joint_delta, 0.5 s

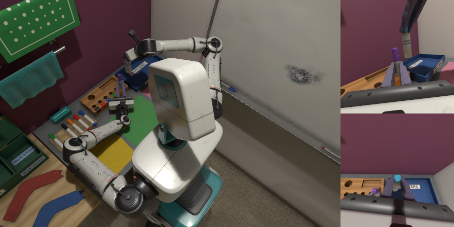R joints 118 56 -104 110 -112 73 -114, 596 -287 955, 70 -10 -71, -14 -99 0, 23. L joints 83 3 -119 88 -32 -54 -53, 572 -193 828, 75 -67 0, -67 -75 0, 17. Torso joints 202. Base. Camera -83 300 1799, 27 -46 -85, -78 -62 8

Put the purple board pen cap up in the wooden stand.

R500500500501500500500477 L498500499499497499501515 B500500500
